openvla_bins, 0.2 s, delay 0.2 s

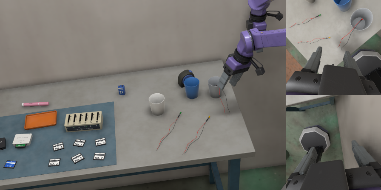R 497 -229 1938, 11 75 66, -8 -65 76, 94. L 327 -44 1710, -29 73 62, 78 -20 59, 59. Camera 2127, -11 -75 -65

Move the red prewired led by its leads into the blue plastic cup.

128 128 128 128 128 128 255 129 122 143 133 141 151 141
